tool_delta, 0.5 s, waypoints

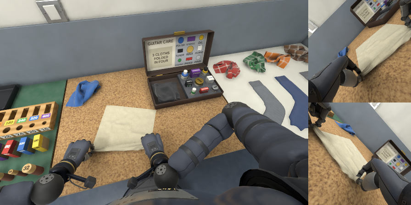R -27 605 194, -4 95 31, -39 -30 87, 0, tips 14 41 123, 18 52 124, 7 45 64, -10 42 58, -21 41 53. L -271 602 166, -3 97 24, -8 23 -97, 0, tips 16 -40 125, 16 -54 126, 6 -44 66, -10 -42 58, -22 -41 53. Base. Head -8 55. Camera 627, 0 82 58, 100 0 0

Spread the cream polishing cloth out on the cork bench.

R499495493500500500513t501487502i496514502m500499509r500499506l501499506 L499505493500500500512t498512499i499489499m500500506r500501507l500502504 E499500
